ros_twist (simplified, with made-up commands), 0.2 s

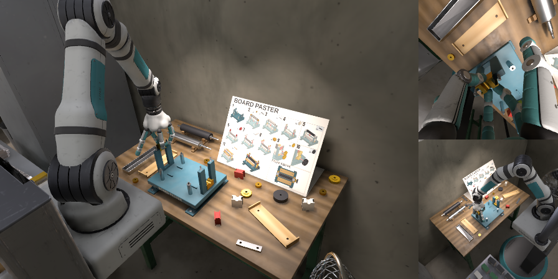R 485 262 175, 1 0 -100, -1 -100 0, 19, tips 0 -19 146, 89 -29 145, 10 13 146, -10 14 145, -99 -33 140. Base. Camera -137 -545 841, 62 55 -56, 61 -78 -9

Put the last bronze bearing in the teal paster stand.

twist: {linear: {x: -0.004, y: -0.004, z: -0.052}, angular: {x: 0.00, y: 0.00, z: 0.00}}
gripper: {position: 0.005}
thumb: {thumb_x: 0.000, thumb_y: 0.000, thumb_z: 0.000}
index: {index_x: 0.000, index_y: 0.000, index_z: 0.000}
middle: {middle_x: 0.005, middle_y: -0.001, middle_z: -0.001}
ring: {ring_x: 0.000, ring_y: 0.000, ring_z: 0.000}
little: {little_x: 0.000, little_y: 0.000, little_z: 0.000}
cmd_vel: {linear: {x: 0.000, y: 0.000}, angular: {z: 0.00}}
